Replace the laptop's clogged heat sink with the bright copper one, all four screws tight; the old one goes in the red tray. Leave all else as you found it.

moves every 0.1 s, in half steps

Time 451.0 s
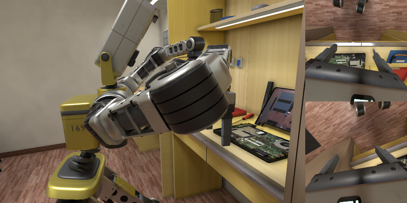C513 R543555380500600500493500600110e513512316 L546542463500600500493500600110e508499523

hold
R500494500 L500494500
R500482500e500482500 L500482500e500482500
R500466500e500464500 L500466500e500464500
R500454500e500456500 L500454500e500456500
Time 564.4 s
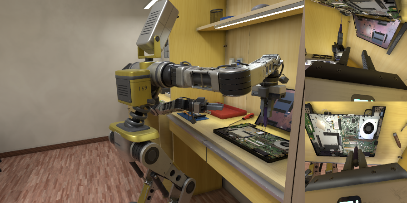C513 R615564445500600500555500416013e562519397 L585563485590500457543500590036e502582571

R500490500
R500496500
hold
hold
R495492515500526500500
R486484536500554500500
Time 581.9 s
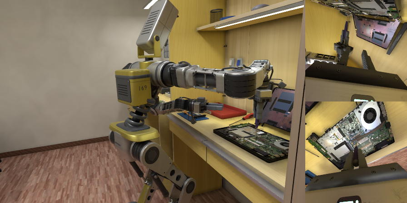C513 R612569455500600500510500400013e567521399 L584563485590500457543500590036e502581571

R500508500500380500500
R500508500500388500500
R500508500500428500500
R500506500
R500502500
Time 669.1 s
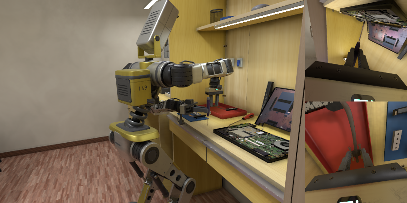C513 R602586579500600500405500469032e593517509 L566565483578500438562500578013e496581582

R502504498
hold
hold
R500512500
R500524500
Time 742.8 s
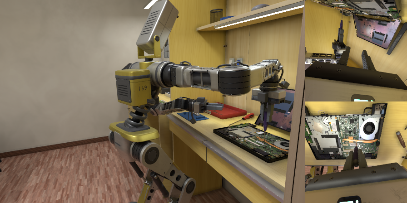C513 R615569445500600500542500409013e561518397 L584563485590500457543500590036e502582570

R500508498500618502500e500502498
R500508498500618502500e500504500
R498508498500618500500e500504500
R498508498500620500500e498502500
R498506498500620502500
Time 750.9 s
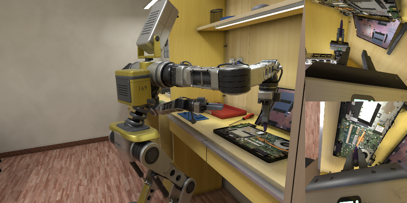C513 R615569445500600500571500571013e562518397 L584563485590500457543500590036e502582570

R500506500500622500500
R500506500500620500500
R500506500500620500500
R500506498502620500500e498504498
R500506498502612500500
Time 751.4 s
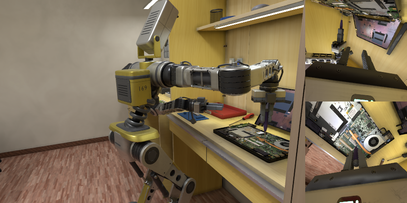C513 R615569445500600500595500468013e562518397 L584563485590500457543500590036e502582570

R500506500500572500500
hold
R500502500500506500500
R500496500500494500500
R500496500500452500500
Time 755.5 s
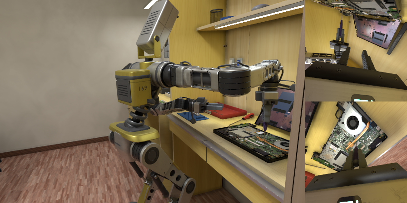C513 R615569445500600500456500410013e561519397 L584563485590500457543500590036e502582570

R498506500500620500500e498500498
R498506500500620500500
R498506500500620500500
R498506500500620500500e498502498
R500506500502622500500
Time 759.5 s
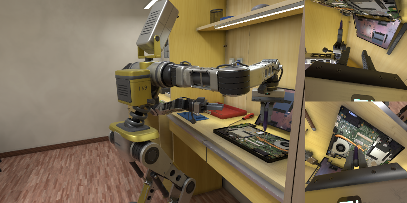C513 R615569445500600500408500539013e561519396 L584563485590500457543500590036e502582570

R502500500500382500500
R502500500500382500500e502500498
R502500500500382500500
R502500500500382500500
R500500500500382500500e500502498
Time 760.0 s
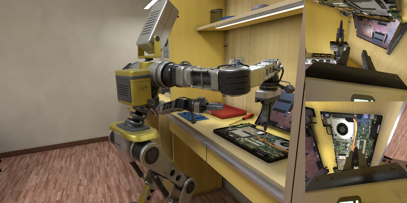C513 R615569445500600500425500434013e561518397 L585563485590500457543500590036e502582570

R500500500500382500500
R500500502500382500500
R500500502500382500500e502502498
R500500502500382500500
R500500500500390500500
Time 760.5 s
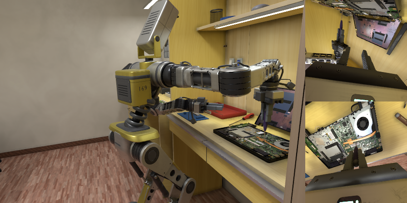C513 R615569445500600500527500404013e562519397 L585563485590500457543500590036e502582570

R500506500500432500500
R500510500500476500500
R500508500
hold
hold
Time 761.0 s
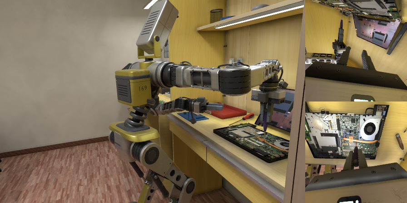C513 R615569445500600499555500417013e562518397 L584563485590500457543500590036e502582570

R500508498502550500500e497506497
R500508498502600500500e497506497
R500508498500620500500e498502498
R500508500500620500500e498500498
R500508500500620500500e498502500
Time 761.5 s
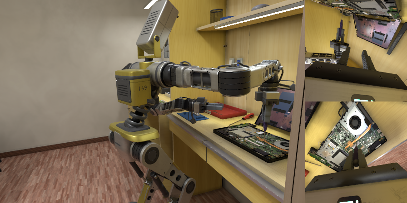C513 R615569445500600500478500403013e562519397 L584563485590500457543500590036e502582570

R500508500500620500500e498500498
R500506500500620500500e498500500
R500506500500622500500
R500508500500622500500
R498506500500620500500
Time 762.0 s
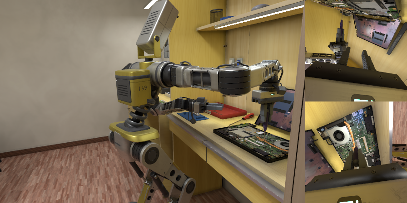C513 R615569445500600500401500489013e562519397 L584563485590500457543500590036e502582570

R498506500502620500500e497502497
R500506500502620500500
R500506500500620500500
R500506500500620500500e500502498
R500506500500622500500
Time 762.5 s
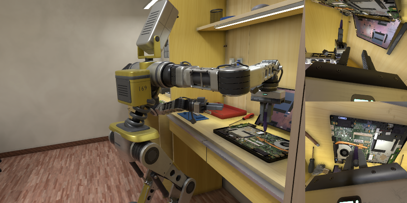C513 R615569445500600500447500585013e561519397 L584563485590500457543500590036e502582570

R500506500500622500500
R500506502500620500500e500500498
R500506502500620500500
R500506500500620500500
R500506500500620500500e500502498
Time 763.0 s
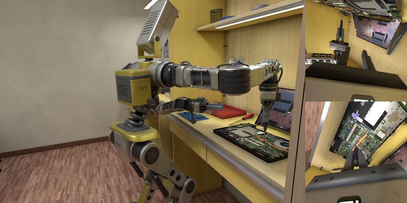C513 R615569445500600500553500585013e561518397 L584563485590500457543500590036e502582570

R500506500500620500500
R500506500500620500500
R500506500500622500500e500502498
R502506500500622500500
R502506500500620500500
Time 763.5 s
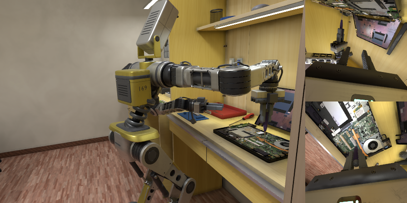C513 R615569445500600499599500488013e562518397 L584563485590500457543500590036e502582570

R500506500500612500500e498500498
R500506500502570500500
R500506500502526500500
R500500500
R500496500500494500500
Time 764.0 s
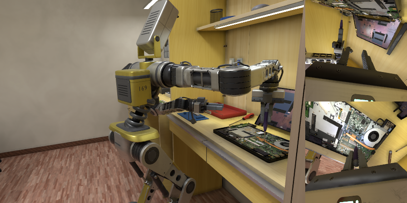C513 R615569445500600500586500450013e562518397 L585563485590500457543500590036e502582570

R500496500500452500500
R498498500500408500500
R498500500500388500500e498504498
R500498500500382500500
R500498500500382500500
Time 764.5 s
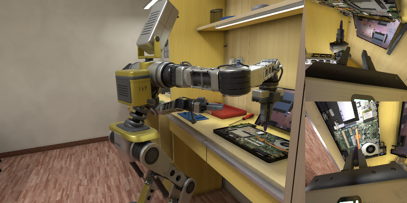C513 R615569445500600500593500538013e562519397 L585563485590500457543500590036e502582570

R498500500500382500500e502502498
R498502500500382500500
R500500500500382500500
R500500500500382500500e502502498
R500500498500382500500
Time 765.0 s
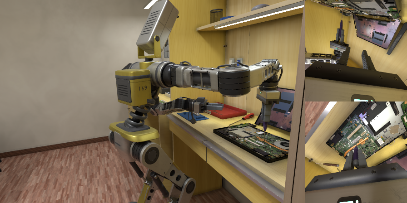C513 R615569445500600500506500600013e561519396 L585563485590500457543500590036e502582570

R500500498500382500500
R500500500500382500500e500500498
R500500500500382500500
R500500498500382500500
R500500498500382500500e500502498
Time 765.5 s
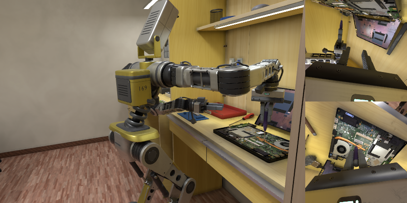C513 R615569445500600500413500549013e561518396 L585563485590500457543500590036e502582570

R502500500500382500500
R502500500500382500500
R502500500500382500500e502502498
R502500500500382498500
R502500500500382498500
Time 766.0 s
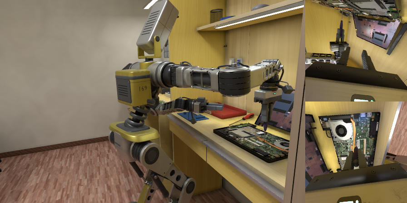C513 R615569445500600500418500443013e561519397 L585563485590500457543500590036e502582570

R500500500500382500500e502502498
R500500500500382500500
R500500502500382500500
R500500502500382500500e502502498
R500500502500382500500
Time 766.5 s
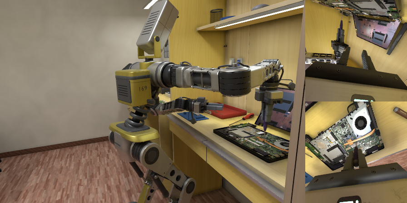C513 R615569445500600500516500401013e562519397 L585563485590500457543500590036e502582570

R500500500500390500500
R500506500500432500500
R500510500500476500500
R500508500
hold
hold
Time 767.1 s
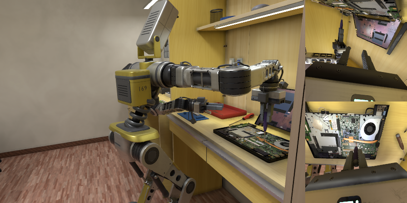C513 R615569445500600500555500417013e562519397 L584563485590500457543500590036e502582570

R500508498500552500500e498506498
R500508498500600500500e497506497
R500508498500618500500e497502497
R500508498500620500500e497498497
R500508498500620500500e497500497
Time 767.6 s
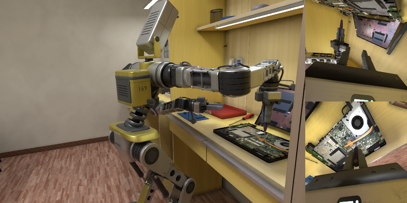C513 R615569445500600500478500403013e562519397 L584563485590500457543500590036e502582570

R500508498500620500500e497500497
R498508500500622500500e497500497
R498508500500622500500e497500497
R498508500500620500500e498500500
R500506500500620500500e498500498
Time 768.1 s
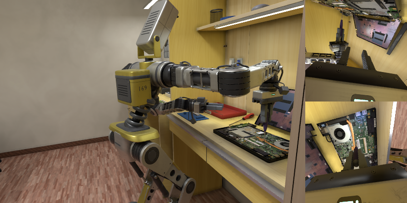C513 R615569445500600500402500478013e561519396 L584563485590500457543500590036e502582570

R500506500500620500500
R500508500500620500500
R500506500500622500500e498500498
R500506500502622500500
R500506500500620500500
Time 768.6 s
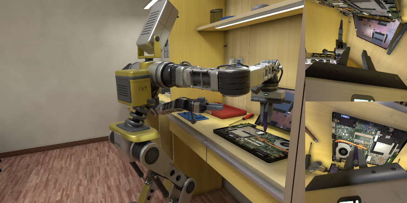C513 R615569445500600500438500579013e561519397 L584563485590500457543500590036e502582570

R500506500500620500500e498502498
R500506500500620500500
R500506500500620500500
R500506502500620500500e500502498
R500506502500622500500
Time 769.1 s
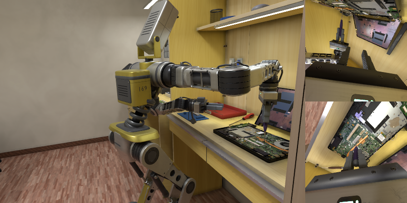C513 R615569445500600500543500590013e561519397 L584563485590500457543500590036e502582570

R500506500500622500500
R500506500500620500500e500500498
R500506500500620500500
R502506500500620500500
R502506500500620500500e500502498
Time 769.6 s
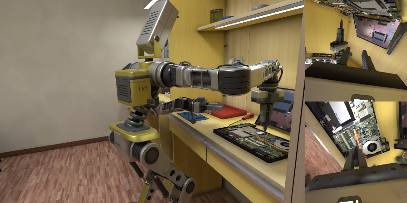C513 R615569445500600500599500511013e562518397 L584563485590500457543500590036e502582570

R500506500500612500500
R500506500500572500500
hold
R500500500
R500496500502494500500
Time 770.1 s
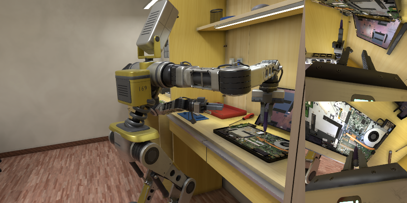C513 R615569445500600500586500449013e562518397 L584563485590500457543500590036e502582570

R500496500500452500500
R500498500500408500500e500502498
R498500500500388500500
R498500500500382500500
R498500500500382500500e498502498
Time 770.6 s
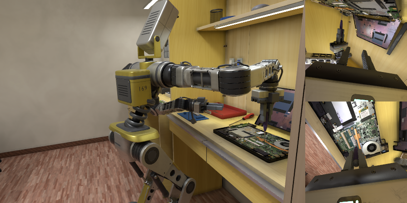C513 R615569445500600500596500527013e562518397 L584563485590500457543500590036e502582570

R500500500500382500500
R500500500500382500500
R498500500500382500500e500504498
R498500498500382500500
R500500498500382500500
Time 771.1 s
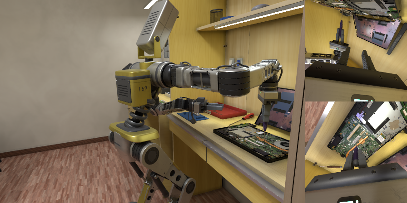C513 R614569445500600500518500598013e561519396 L585563485590500457543500590036e502582570

R500500498500382500500e502500498
R500500500500382500500
R500500500500382500500
R500500498500382500500e502502498
R502498498500382500500
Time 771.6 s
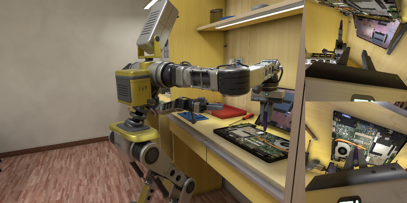C513 R615569445500600500419500558013e561519396 L584563485590500457543500590036e502582570

R502500500500382500500
R502500500500382500500e502502498
R502500500500382498500
R502500500500382498500
R500500500498382500500e504502501
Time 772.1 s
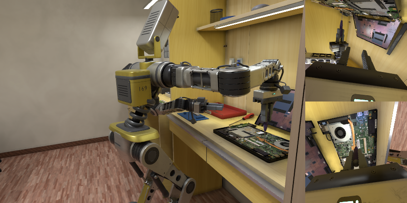C513 R615569445500600500412500452013e561519396 L585563485590500457543500590036e502582570

R500500500500382500500
R502500502500382500500
R500500502500382500500e502504500 Le500498500
R500500502500382500500
R500500500500382500500
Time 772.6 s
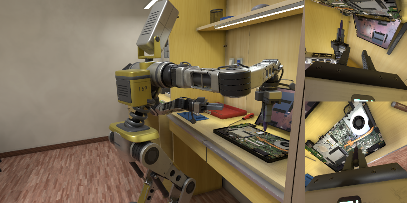C513 R615569445500600500505500400013e562520397 L585563485590500457543500590036e502582570

R500500500500390500500
R500506500500432500500
R500510500500476500500
R500508500
hold
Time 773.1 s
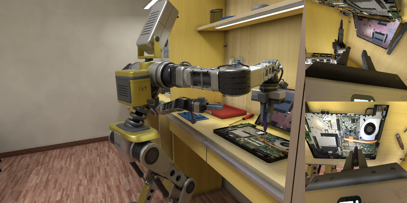C513 R615570445500600500555500417013e562519397 L584563485590500457543500590036e502582570

hold
R500508500500550500500e500506498
R500508498500600500500e498504498
R500508498502618500500e497502497
R500508498502622500500e497500497
